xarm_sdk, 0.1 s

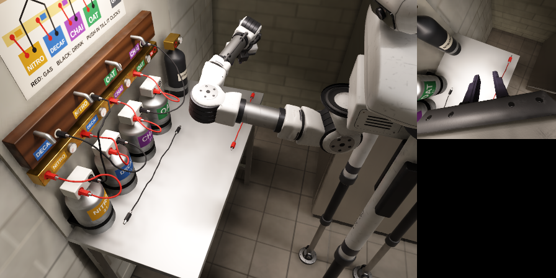R 628 -390 285, 30 -41 -86, -82 -57 -1, 28. Base. Camera 356 671 987, 25 -64 -73, -95 -32 -4
arm.set_servo_cartesian([627.8, -389.5, 284.8, -179.3, -30.6, -55.7])
arm.set_gripper_position(213)
base.move(0.0, 0.0, 0.0)

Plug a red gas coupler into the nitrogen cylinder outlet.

arm.set_servo_cartesian([600.8, -410.9, 245.7, -179.2, -31.2, -63.2])
base.move(0.1, 0.0, 0.0)
